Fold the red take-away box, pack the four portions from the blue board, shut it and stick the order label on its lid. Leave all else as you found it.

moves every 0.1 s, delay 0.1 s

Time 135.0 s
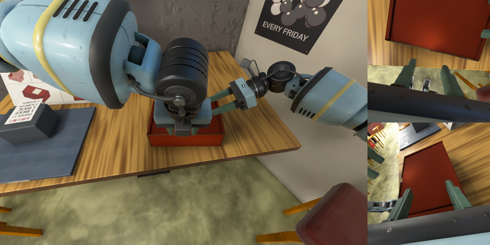C549 R523590341414550489497516599058e611559281 L499582311500597526600500501050e424514293 E500550

R511501489502492483500
R514501491503493483500e500477504
R516500492503494482500e500475504
R518499494503496482500
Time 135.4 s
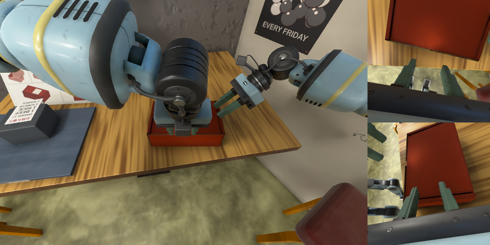C549 R528590337431570482489514598040e611550283 L499582311500597526600500501050e424514294 E500550

R519499496503497482500
R522497499503498481500
R523495500504498481500
R524493501505500481500
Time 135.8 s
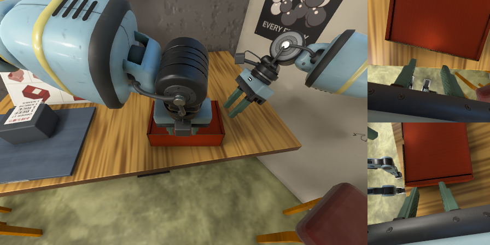C549 R537588335453587484489512599040e611541284 L499581311500597526600500501050e424513293 E500550

R525492502505501481500
R526490504505502481500
R526488505506503481500
R526485505507504481500
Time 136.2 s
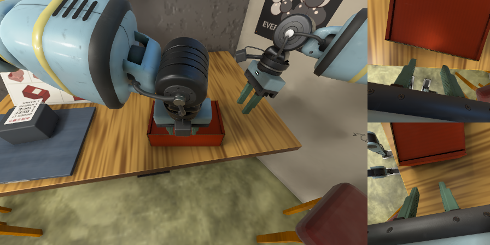C549 R548585337480598492494507600040e611532283 L499581311500597526600500501050e424513293 E500550

R525483505507505482500e497477498
R516489503504503489500
R505496502501501496500
hold
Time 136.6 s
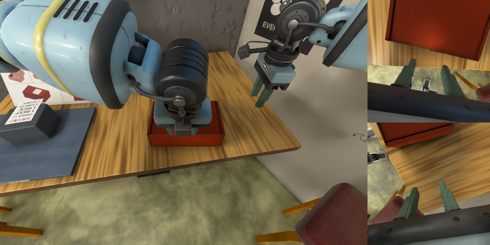C549 R557579339500600500499500600040e611525282 L499582312500597526600500501050e424514294 E500550

hold
R500500499 B500501500
B502504499
B506510497
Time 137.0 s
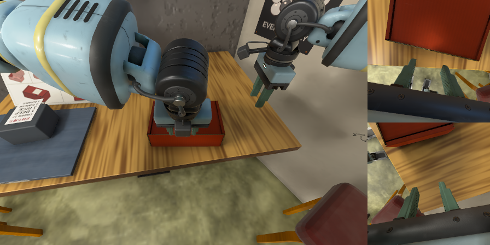C549 R557579339500600500500500600040e610525283 L499582312500597526600500501050e424514294 E500550

B511518495
B515525493
B518529492
B519531491
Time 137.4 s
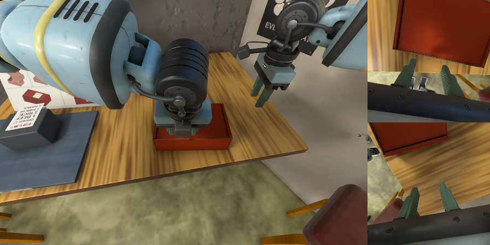C549 R557579339500600500499500600040e612525282 L499582311500597526600500501050e425514292 E500550

B520532490
B520532490
B518530492
B515525493
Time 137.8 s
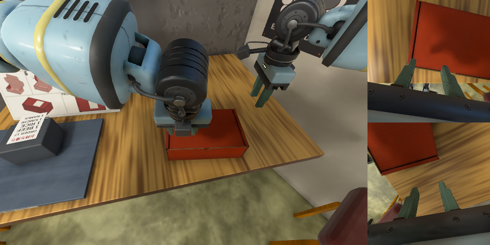C549 R557579339500600500499500600040e612525282 L499582311500597526600500501050e425514292 E500550

B512519494
B507512496
hold
hold
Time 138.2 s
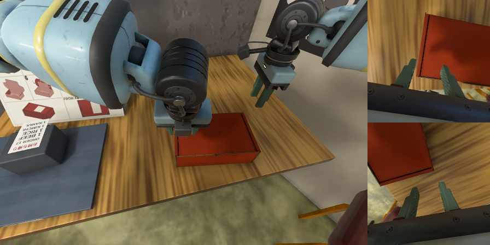C550 R557579338500600500500500600040e611524282 L499582311500597526600500501050e424514293 E500550

hold
hold
hold
hold
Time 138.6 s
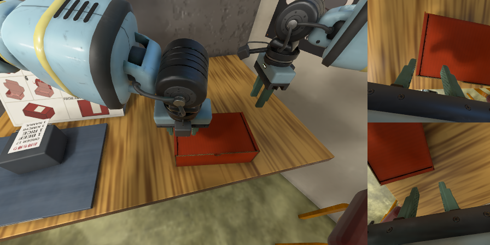C549 R557579339500600500499500600040e610525282 L499582311500597526600500501050e424514293 E500550

R500500500
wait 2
R507500496 L478500502499499495500
R514500491500499500500 L456501504498499490500
R516499489500498500500 L446501504498499488500
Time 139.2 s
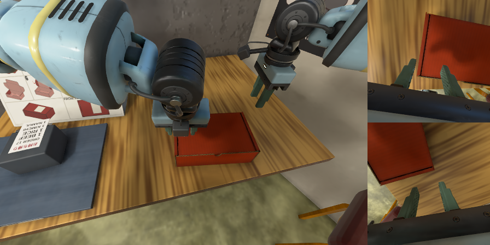C549 R558580338500600500499500600040e611525282 L496582312502597526600498501050e419514293 E500550

R516499489 L447501504498498489500e432513472
R517500490500499500500 L449501504497498489500
R517501490 L449501504497498489500
R517500489500499500500 L448501504497498489500
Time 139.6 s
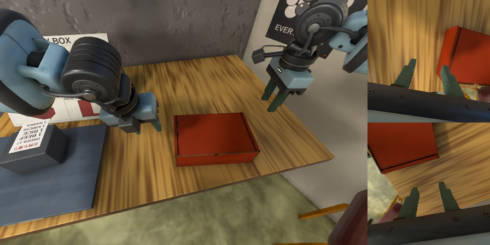C549 R565580334500600500497500600040e618526277 L473582314518596523598480504050e389521281 E500550

R517499489500498499500 L448501504498498488500
R517500490 L448501504498498488500
R516500490500499500500 L448501504499498489500e466516451
R516500490500499500500 L448501505499499489500e472514454
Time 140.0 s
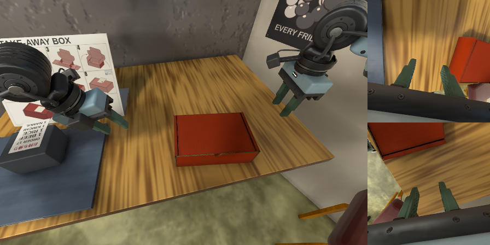C549 R573580329500600500495500600040e624527271 L450583316534592521593463508050e367531261 E500550

R516500490500499500500 L449501505499499489500e479514458
R510501494 L448501505499498488500e484512462
L448501505499498488500
L448502505499499489500
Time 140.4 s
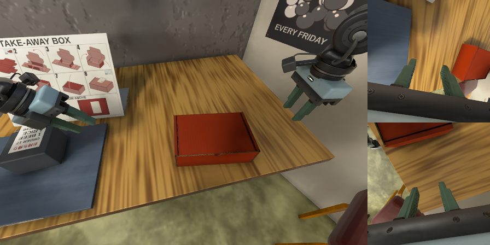C549 R578579325500600500494500600040e628527266 L427582318549584521585448511050e357536242 E500550

L448501505499499489500
L448501505499498489500
L448501505500498488500
L448501505500499488500
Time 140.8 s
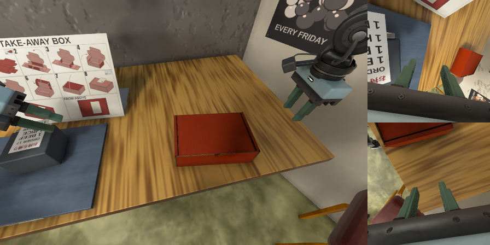C549 R578580325500600500494500600040e628527266 L404583320562575522574434514050e355540232 E500550

L448501505500498488500
L448501505500498488500
L449502505500498488500
L454510505500498490500e506504525
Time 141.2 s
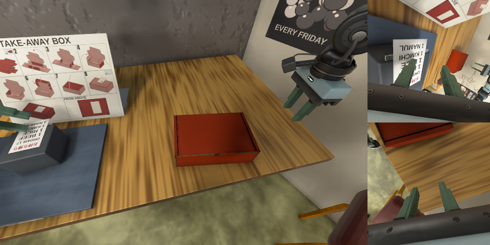C549 R578580325500600500494500600040e628527266 L381583322575562524560422515050e355541234 E500550

L461518504500499493500
L476514503500499497500
hold
hold
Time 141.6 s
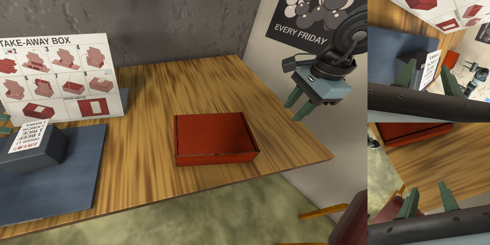C549 R578579325500600500494500600040e628527266 L365588323581553525550415516050e358544244 E500550

hold
hold
hold
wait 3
L508504504500500500490
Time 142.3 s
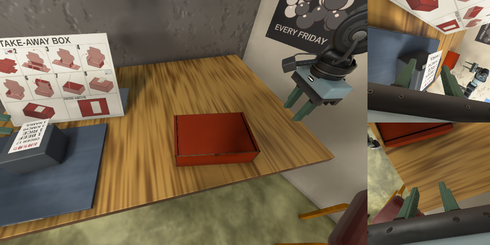C549 R578579325500600500494500600040e628527266 L365588323581553525551415516050e358544244 E500550

L516508508
L521508509
L520505508500499500500
L512502504
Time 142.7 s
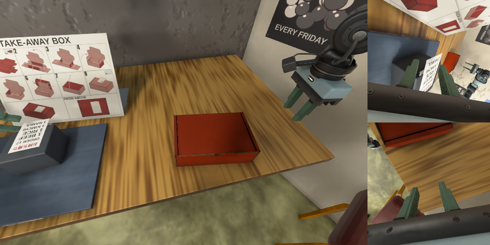C549 R578579325500600500494500600040e628527266 L371591326581553525551415516040e358544244 E500550

hold
L500500500
L500500500500500500460
hold
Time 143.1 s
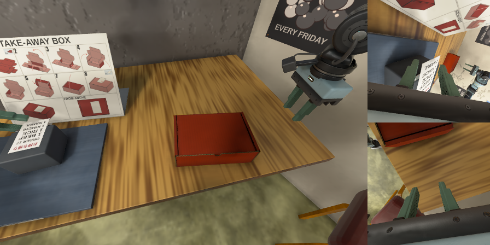C549 R578579325500600500494500600040e628527266 L374591327581553526550415516040e358544243 E500550

L500500500
hold
hold
hold
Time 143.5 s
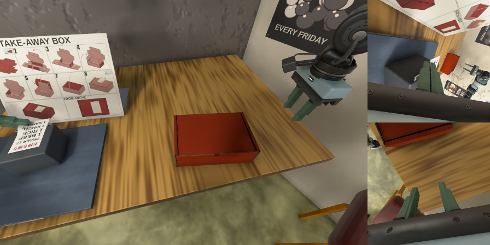C549 R578579325500600500494500600040e628527266 L374591327581553526550415517000e358544243 E500550

L500499500
L501491499
L501482497
L502478496
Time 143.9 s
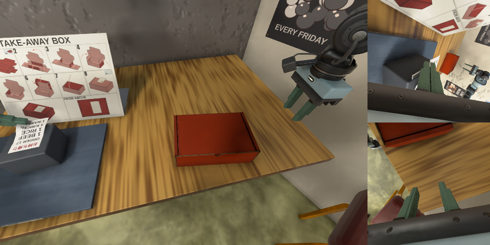C549 R578579325500600500494500600040e628527266 L374589327581553526550415517000e358544243 E500550

L501478495
L501479494
L502479494
L502478494
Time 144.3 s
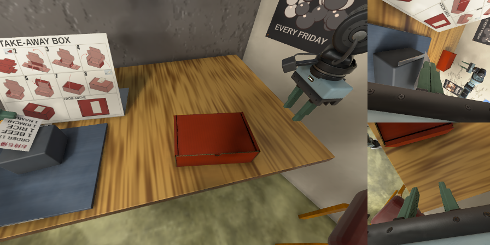C549 R578579325500600500494500600040e628527266 L375579324581553526551415517000e356542239 E500550

L506480494
L523488497500501500500
L542497502500503500500
R501500501 L551502504500503500500
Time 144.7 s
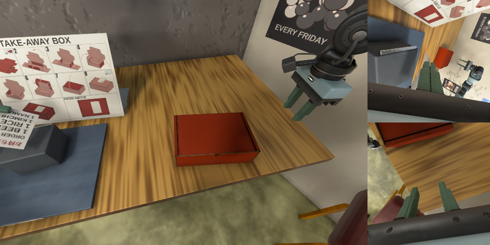C549 R578579325500600500494500600040e628527266 L382573323581553525551415516000e355540234 E500550

L552502504500502500500
R500500500 L552501503500502500500e501497505
R500500499500499500500 L552501503501503500500e501495509
R500500500 L552501504
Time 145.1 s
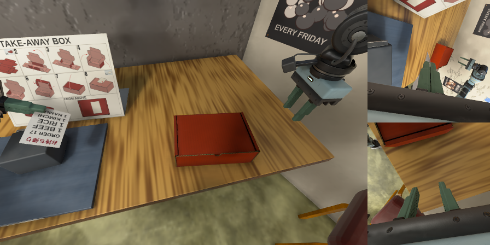C549 R579580325500600500494500600040e628528266 L405574325582553522552415514000e356541235 E500550

L551502504500502500500
L551501504500503499500
L552502504500503499500
L552502504500502500500
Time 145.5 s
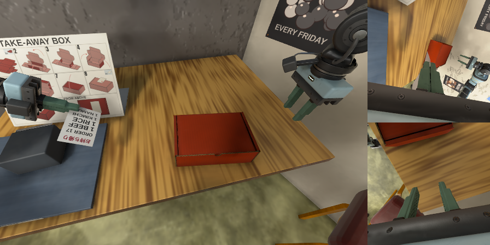C549 R579579325500600500493500600040e628527266 L427574326583553519552415512000e357539242 E500550

L552501504500502500500
L551501504500502500500e513494528
L551501504500502500500
L551501504500503500500
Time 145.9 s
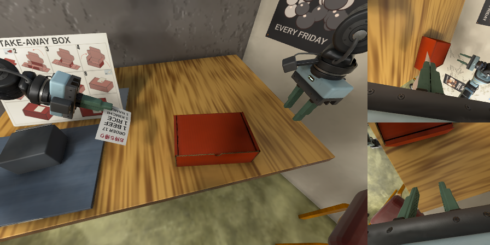C549 R579579325500600500493500600040e628527266 L450574328583553516552415510000e362538253 E500550

L551501503
L551501504501502500500
L551501504501502500500
L551502504500502500500e529493532
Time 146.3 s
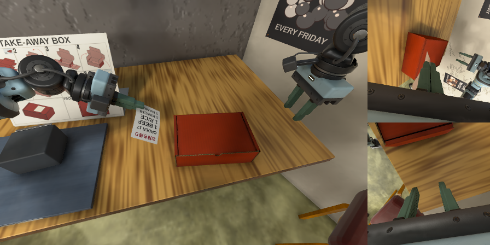C549 R579579325500600500493500600040e628527266 L473575330584553513552415508000e371536267 E500550

Re499497501 L551501504500503500500e533490532
L551501504e534492529
L551501504500502500500e537495528
L551503504500502500500
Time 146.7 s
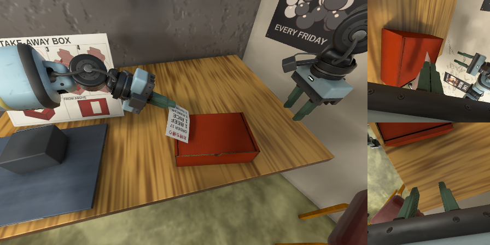C549 R579579325500600500493500600040e628527266 L495576332584553509553415506000e385534281 E500550

L551502504500502500500
L551501504500502500500
L548501504500502500500
L530501502
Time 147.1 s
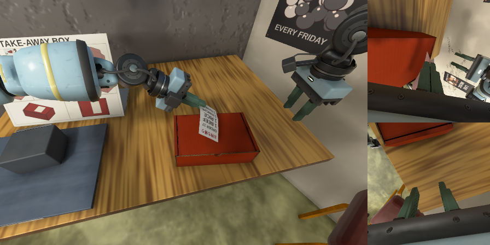C549 R579580325500600500493500600040e628527266 L518577333585553506553415504000e403533292 E500550

L510500501501500500500
hold
hold
R479504495500500500508 L500508500
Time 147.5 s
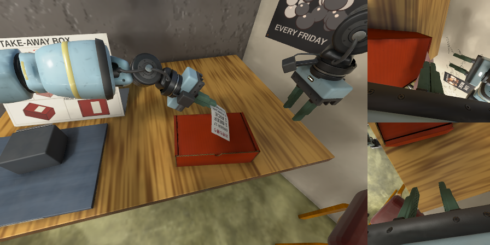C549 R579579325500600500493500600040e628527266 L523577334585553506553415504000e410532294 E500550

R458507491 L501515501
R448508489 L501518502
R449508489e477495523 L502517502
R450509489 L502517501
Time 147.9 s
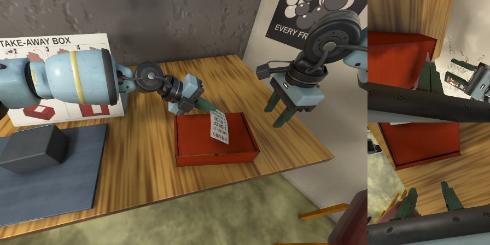C549 R562582322501600500493500600048e623527272 L523583334585553506553415504000e411536295 E500550

R451511490499500501500 L500518500
R452517493 L499518500
R456522495 L500517500
R469522497 L500510501
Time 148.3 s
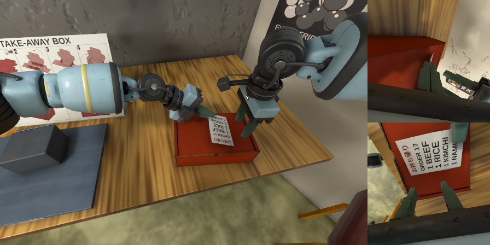C549 R541589318500600500493500600048e611527282 L523591335585553506553415504000e412541295 E500550

R483519499e485505510 L500504500
R493518500
R498516500 L500499500500501500518
R500510500 L500497501
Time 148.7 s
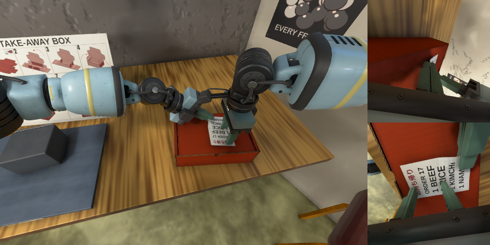C549 R534597317500600500493500600047e604530288 L523592335584553506553415503000e412543295 E500550

L500495500
hold
L497500501
L492499501
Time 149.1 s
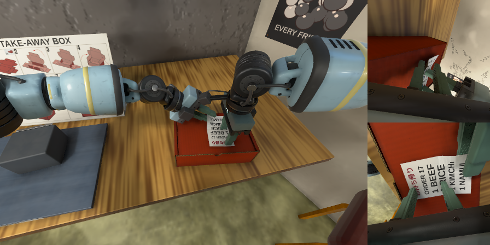C549 R533597318500600501493499600048e604530288 L523591335585553505553415503018e412543295 E500550

L484497500
L480496499
R501504499 L478496498
R501498499 L470495496499500504500
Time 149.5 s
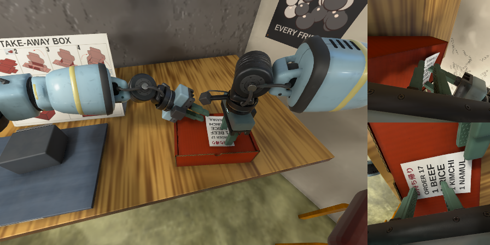C549 R534597318500600501493499600048e604530288 L517590334585553506553415503018e407542294 E500550

R501492501 L461493493499500508500
R499491510 L458490490499500509500
R498496516 L457490489499500509500
R498506513 L456491491499500509500e475475482
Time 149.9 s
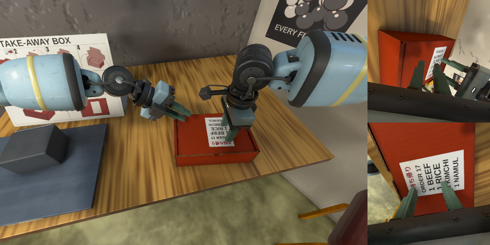C549 R533595320500600500493500600048e604530288 L500586331579562505562421504018e396535288 E500550

R500512505 L456491491499500510500e478477481
R501503500 L457490490500500510500e477482479
R501492501 L457491490499500510500e478484478
R500491510 L457491491499500509500
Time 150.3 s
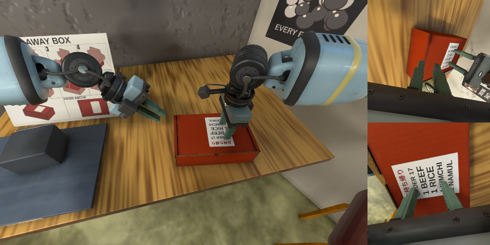C549 R533596322500600500493500600048e602531289 L481582326569572505572431505018e385525279 E500550

R499496516 L460492491499501509500
R499499512 L475495494
L492498498
hold
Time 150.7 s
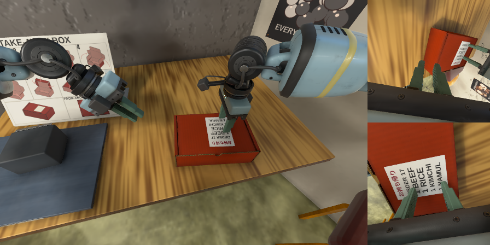C549 R533594327500600500493500600048e600530290 L467579323562578504578438505018e377521271 E500550

hold
hold
hold
R500507500
R500512500
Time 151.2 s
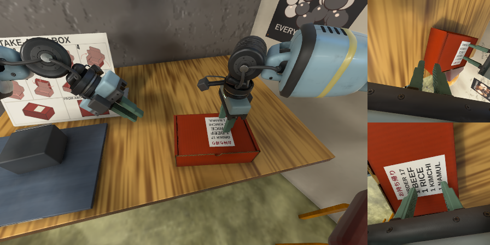C549 R533594327500600500493500600048e600530290 L468579323562579504578438505018e377521271 E500550

R500504500e499497500
R497492500e496492501
R482492499
R469498497
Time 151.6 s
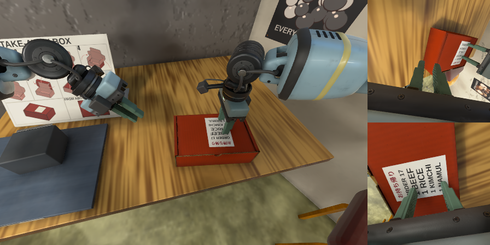C549 R532595327500600500493500600048e599530290 L468579323562579504578438505018e377521271 E500550

R476506499
R491512500
R500503500
R501492498
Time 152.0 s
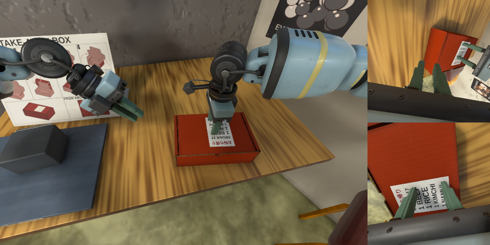C549 R524596326500600500493500600047e593531293 L468579323562579504578438505018e377521271 E500550

R501492491
R501497484
R501507488
R500512496
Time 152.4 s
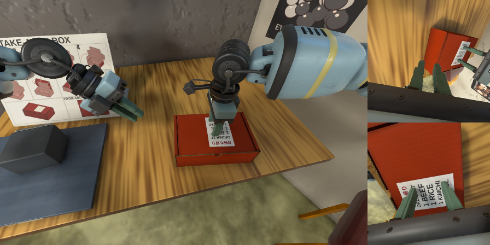C549 R524594323500600500493500600048e595529292 L468579323562579504578438505018e377521271 E500550

R500503500
R500492498
R501492491
R501498484e505494497 L500500500
